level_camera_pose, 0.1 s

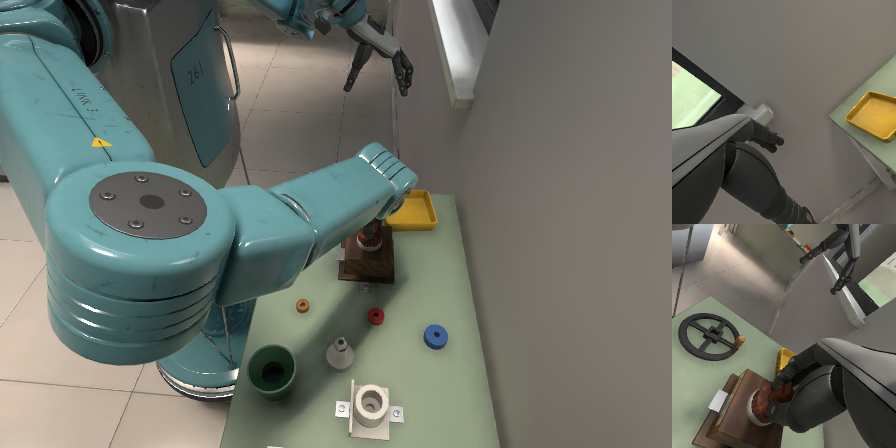R 71 489 440, 0 100 0, 29 0 96, 11, tips 15 34 124, 24 60 125, 6 60 125. L 92 403 750, 0 100 0, -100 0 7, 96, tips 15 12 123, 21 -106 124, 4 -106 125. Base. Camera 1387, 2 74 67, 100 -2 0
R518622360500600500529500596011t500500500i500500500m500500500 L523601437500600500400500507096t500500500i500500500m500500500 B500500500

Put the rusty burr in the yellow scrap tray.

R518620360500600500529500596000t501515495i499493498m500493497
